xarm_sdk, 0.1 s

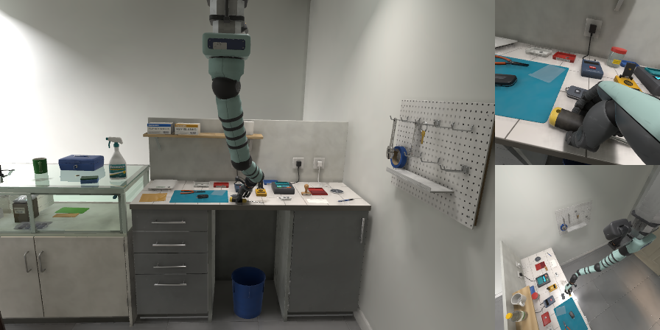R 542 -73 869, 7 43 -90, 99 -16 0, 31, tips 15 22 125, 22 68 126, 5 67 125, -11 40 67, -27 37 60. Base. Camera -1331 -15 1514, 97 -6 -22, -5 -100 3
arm.set_servo_cartesian([541.9, -72.8, 869.2, 179.9, -25.8, 80.9])
arm.set_gripper_position(275)
arm.move_thumb(14.9, 21.7, 124.6)
arm.move_index(22.4, 68.4, 125.5)
arm.move_middle(5.0, 67.1, 125.3)
arm.move_ring(-11.3, 39.9, 66.6)
arm.move_little(-27.0, 37.4, 59.6)
base.move(0.0, 0.0, 0.0)

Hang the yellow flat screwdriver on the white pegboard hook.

arm.set_servo_cartesian([541.9, -72.8, 868.2, 180.0, -25.8, 80.9])
arm.set_gripper_position(109)
arm.move_thumb(16.9, 46.7, 117.6)
arm.move_index(21.4, 56.4, 122.5)
arm.move_middle(5.0, 58.1, 121.3)
arm.move_ring(-11.3, 39.9, 63.6)
arm.move_little(-27.0, 37.4, 56.6)
